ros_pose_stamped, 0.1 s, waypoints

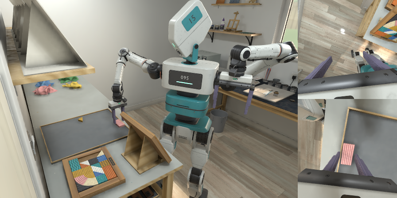R 188 -466 39, 0 0 -100, 89 -46 0, 59. L 339 281 382, 0 0 -100, 0 -100 0, 128. Base. Camera 1264 307 804, -82 -40 -41, -44 90 1
right_pose: {position: {x: 0.1882, y: -0.4658, z: 0.0395}, orientation: {x: -0.853, y: -0.521, z: 0.001, w: 0.001}}
right_gripper: {position: 0.0590}
left_pose: {position: {x: 0.3394, y: 0.2810, z: 0.3822}, orientation: {x: 1.000, y: 0.000, z: 0.000, w: 0.000}}
left_gripper: {position: 0.1280}
base: {forward: 0.0000, left: 0.0000, turn_left: 0.000}

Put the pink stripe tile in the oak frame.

right_pose: {position: {x: 0.1882, y: -0.4665, z: 0.0333}, orientation: {x: -0.858, y: -0.514, z: 0.001, w: 0.000}}
left_pose: {position: {x: 0.3403, y: 0.2800, z: 0.3822}, orientation: {x: 1.000, y: 0.000, z: 0.000, w: 0.000}}
